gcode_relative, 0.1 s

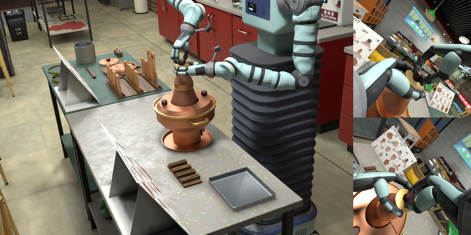R 430 2 1123, -1 0 -100, 96 30 -1, 17, tips 10 24 104, 18 54 105, 3 53 103. L 430 1 1104, 25 -97 -4, -96 -25 9, 51, tips 13 -7 105, 17 -71 105, 4 -71 105. Base. Camera 1073 1561 1687, -32 -84 -44, -92 39 -7

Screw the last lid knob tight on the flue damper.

T1 G91 G1 X0.0 Y0.0 Z0.0 A0.0 B0.0 C0.0 S2.0
T2 G91 G1 X0.0 Y0.0 Z0.0 A0.0 B0.0 C0.0 S35.5
